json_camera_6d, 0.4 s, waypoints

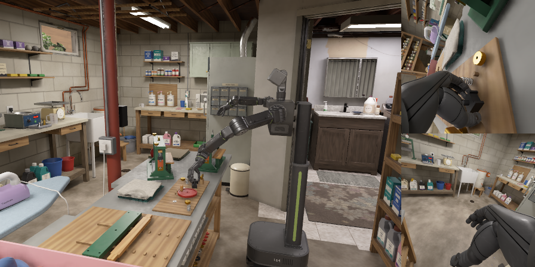R 182 -175 2618, -44 90 -2, -55 -24 80, 64, tips 13 1 104, 18 77 106, 3 78 106, -10 78 102, -23 77 91. L -35 292 1740, 18 97 -19, 89 -8 44, 37, tips 13 -15 104, 18 -64 105, 4 -64 105, -11 -65 102, -23 -66 92. Base. Camera 667, 2 -98 -20
{"right": {"position": [0.182, -0.175, 2.618], "rotation": [-0.713, -0.363, -0.601, -0.549, -0.245, 0.799], "gripper": 0.064, "thumb": [0.013, 0.001, 0.104], "index": [0.018, 0.077, 0.106], "middle": [0.003, 0.078, 0.106], "ring": [-0.010, 0.078, 0.102], "little": [-0.023, 0.077, 0.091]}, "left": {"position": [-0.035, 0.292, 1.740], "rotation": [-0.411, 0.246, 0.878, 0.894, -0.076, 0.441], "gripper": 0.037, "thumb": [0.013, -0.015, 0.104], "index": [0.018, -0.064, 0.105], "middle": [0.004, -0.064, 0.105], "ring": [-0.011, -0.065, 0.102], "little": [-0.023, -0.066, 0.092]}, "base": [0.000, 0.000, 0.000]}

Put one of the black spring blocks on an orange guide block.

{"right": {"position": [0.182, -0.175, 2.618], "rotation": [-0.713, -0.362, -0.601, -0.549, -0.245, 0.799], "gripper": 0.064, "thumb": [0.012, 0.001, 0.104], "index": [0.018, 0.077, 0.106], "middle": [0.003, 0.078, 0.106], "ring": [-0.010, 0.078, 0.102], "little": [-0.023, 0.080, 0.090]}, "left": {"position": [-0.035, 0.292, 1.740], "rotation": [-0.411, 0.246, 0.878, 0.894, -0.076, 0.441], "gripper": 0.022, "thumb": [0.013, -0.020, 0.104], "index": [0.018, -0.055, 0.105], "middle": [0.004, -0.055, 0.105], "ring": [-0.011, -0.056, 0.102], "little": [-0.023, -0.057, 0.092]}, "base": [0.000, 0.000, 0.000]}
